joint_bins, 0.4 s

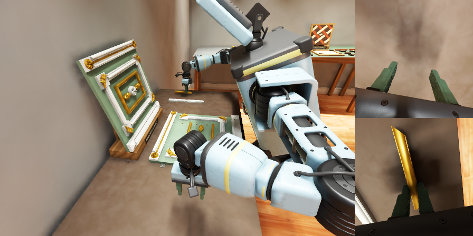R joints 89 72 -76 87 82 -78 19, 480 -508 26, 0 0 -100, -6 -100 0, 15. L joints 106 101 -92 132 -96 81 -59, 298 452 98, 0 0 -100, 100 -1 0, 63. Torso joints 419. Base. Camera 244 794 623, 21 -81 -54, -98 -22 -5

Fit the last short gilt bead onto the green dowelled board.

138 134 137 147 131 107 118 16 128 128 128 128 128 128 128 146 128 128 128 128
